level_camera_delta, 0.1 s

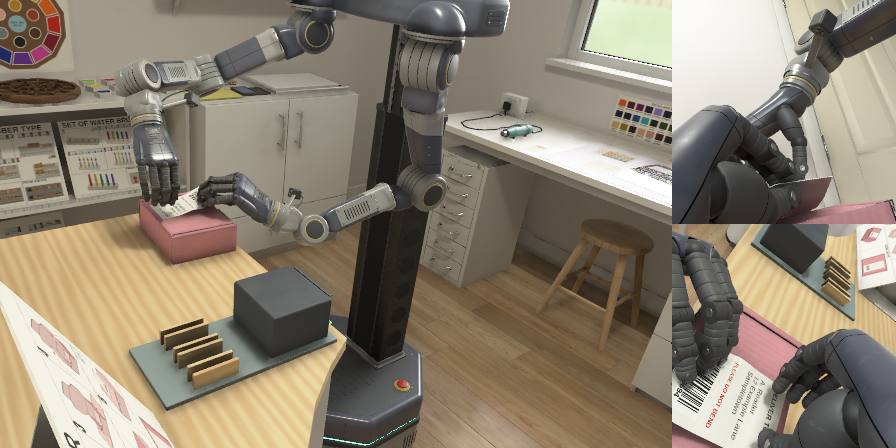R -297 472 1044, 0 100 0, 53 0 -85, 31, tips 15 24 125, 21 70 125, 4 69 125, -13 71 122, -28 73 109. L -227 481 1091, -97 23 8, 24 94 25, 0, tips 15 -41 124, 21 -52 126, 5 -53 124, -12 -52 121, -27 -49 109. Base. Camera 1389, 5 43 90, 99 -10 0

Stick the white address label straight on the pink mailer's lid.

R501500501500500500500i500500500m500500500l500500500 L500500501500500500500t503489497i500508497m500503499r500500501l499499500 B500500500
